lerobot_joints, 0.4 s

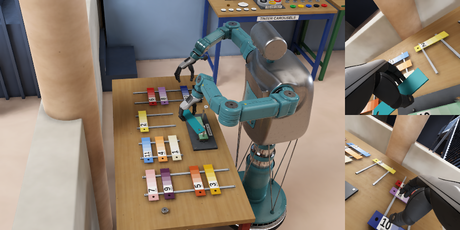R joints 114 88 -109 131 69 -53 54, 433 -315 150, 0 24 -97, 100 0 -1, 57, tips 15 11 125, 21 83 126, 4 83 125. L joints 102 19 -92 105 68 -91 105, 478 30 148, -18 -12 -98, -93 -29 20, 40, tips 15 -19 124, 21 -74 125, 4 -75 125. Torso joints 298. Base. Camera 822 1532 1333, -13 -78 -61, -99 15 2
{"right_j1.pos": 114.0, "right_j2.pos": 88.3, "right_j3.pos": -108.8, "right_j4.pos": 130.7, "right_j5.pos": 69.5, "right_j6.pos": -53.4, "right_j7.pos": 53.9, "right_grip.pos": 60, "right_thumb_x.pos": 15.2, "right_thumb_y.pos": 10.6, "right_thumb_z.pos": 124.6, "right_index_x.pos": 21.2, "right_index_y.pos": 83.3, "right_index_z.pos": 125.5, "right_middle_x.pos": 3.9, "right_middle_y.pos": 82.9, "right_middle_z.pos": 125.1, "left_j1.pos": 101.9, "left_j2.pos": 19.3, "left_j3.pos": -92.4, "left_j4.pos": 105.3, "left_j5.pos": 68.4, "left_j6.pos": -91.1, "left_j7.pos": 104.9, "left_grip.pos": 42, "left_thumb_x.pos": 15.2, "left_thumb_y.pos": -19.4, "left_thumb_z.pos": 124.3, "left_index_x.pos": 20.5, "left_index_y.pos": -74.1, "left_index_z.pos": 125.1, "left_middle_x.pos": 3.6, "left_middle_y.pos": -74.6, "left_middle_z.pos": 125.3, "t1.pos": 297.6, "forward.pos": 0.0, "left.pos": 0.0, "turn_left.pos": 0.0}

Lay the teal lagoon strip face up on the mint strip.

{"right_j1.pos": 110.0, "right_j2.pos": 83.1, "right_j3.pos": -108.3, "right_j4.pos": 126.7, "right_j5.pos": 76.9, "right_j6.pos": -38.5, "right_j7.pos": 59.7, "right_grip.pos": 60, "right_thumb_x.pos": 15.3, "right_thumb_y.pos": 10.4, "right_thumb_z.pos": 124.6, "right_index_x.pos": 21.1, "right_index_y.pos": 83.5, "right_index_z.pos": 125.5, "right_middle_x.pos": 3.9, "right_middle_y.pos": 83.1, "right_middle_z.pos": 125.1, "left_j1.pos": 97.0, "left_j2.pos": 30.1, "left_j3.pos": -87.0, "left_j4.pos": 113.3, "left_j5.pos": 62.0, "left_j6.pos": -77.8, "left_j7.pos": 107.5, "left_grip.pos": 27, "left_thumb_x.pos": 16.2, "left_thumb_y.pos": -34.9, "left_thumb_z.pos": 121.3, "left_index_x.pos": 20.3, "left_index_y.pos": -63.8, "left_index_z.pos": 123.0, "left_middle_x.pos": 3.9, "left_middle_y.pos": -69.0, "left_middle_z.pos": 123.4, "t1.pos": 297.5, "forward.pos": 0.0, "left.pos": 0.0, "turn_left.pos": 0.0}
